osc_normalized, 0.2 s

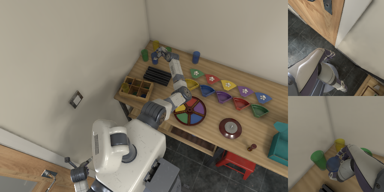R 418 -772 97, 66 25 -71, 36 -93 0, 32, tips 15 14 125, 15 77 126, 6 44 66, -9 40 58, -21 40 53. L 356 129 96, 12 -71 -70, -34 -69 64, 96, tips 15 12 123, 21 -106 124, 4 -106 125, -13 -107 122, -28 -104 102. Base. Camera -182 72 1430, 32 -33 -89, -84 -53 -10

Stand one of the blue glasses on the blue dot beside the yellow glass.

[0.003, 0.020, 0.095, 0.000, 0.000, 0.000, 0.64, 0.000, 0.000, 0.000, 0.000, 0.000, 0.000, 0.000, 0.007, -0.018, 0.000, 0.000, 0.000, -0.003, 0.006, -0.004, 0.000, 0.000, 0.000, 0.000, 0.000, 0.000, -1.00, 0.000, 0.000, 0.000, 0.000, 0.000, 0.000, 0.000, 0.000, 0.000, 0.000, 0.000, 0.000, 0.000, 0.000, 0.000, 0.000, 0.000, 0.000]
